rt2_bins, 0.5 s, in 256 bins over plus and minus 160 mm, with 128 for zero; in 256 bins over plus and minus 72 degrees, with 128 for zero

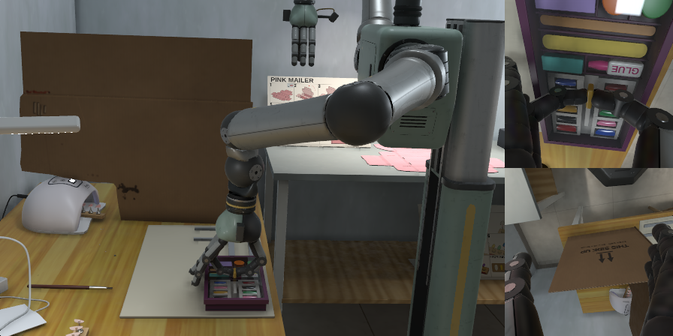R 279 -250 433, 0 0 -100, 0 100 0, 126, tips 0 -75 145, 23 74 147, 0 74 147, -23 74 147. L 430 332 31, 6 0 -100, -99 -9 -6, 1, tips 0 11 127, 23 -84 143, 0 -8 129, -23 -77 145. Base. Camera 385 1426 565, 1 -96 -27, -100 -2 3

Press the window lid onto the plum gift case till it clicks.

0 128 128 128 128 128 128 0 128 128 128 128 128 128 128 128 128 128 128 128 128 128 136 128 128 128 255 128 128 128 128 128 128 128 128 128 128 128 128 128 128 128
